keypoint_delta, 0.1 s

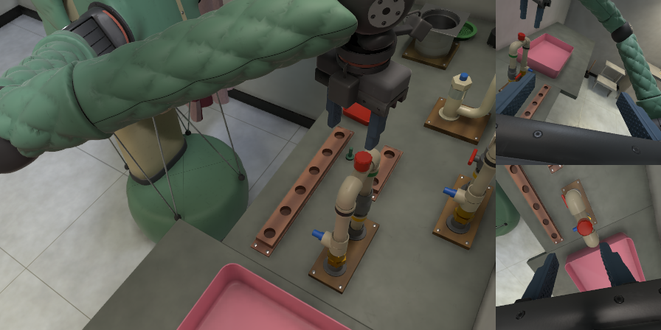R 115 450 428, 1 100 -1, 68 -1 -73, 56. L 99 363 852, -44 26 -86, -90 -18 40, 110. Base. Camera 817, -6 77 64, 100 8 0

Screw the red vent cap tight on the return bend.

R442496496500500501500500501 L499500500499500499499500499
